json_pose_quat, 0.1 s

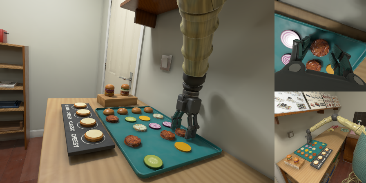R 916 -173 24, 0 0 -100, -6 -100 0, 71. Base. Camera 415 -539 285, 54 81 -21, 84 -53 14
{"arm": {"position": [0.916, -0.173, 0.024], "rotation": [0.000, 1.000, -0.028, 0.002], "gripper": 0.071}, "base": [0.000, 0.000, 0.000]}

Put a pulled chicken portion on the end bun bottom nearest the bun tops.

{"arm": {"position": [0.916, -0.172, 0.024], "gripper": 0.049}}
